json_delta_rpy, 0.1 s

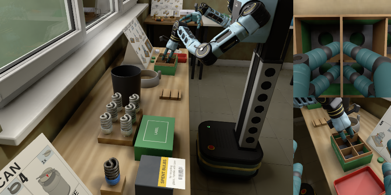R 356 -246 1019, 40 86 -30, 91 -43 0, 112, tips 19 -66 131, 19 66 131, -19 66 131, -19 -66 131. L 493 -10 842, 34 -1 -94, -7 -100 -1, 0, tips 19 6 131, 19 -8 130, -19 -7 131, -19 6 131. Base. Camera 402 1391 1373, 13 -85 -51, -99 -15 0

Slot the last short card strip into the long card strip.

{"left": {"position": {"x": 0.9, "y": 0.1, "z": -2.2}}}
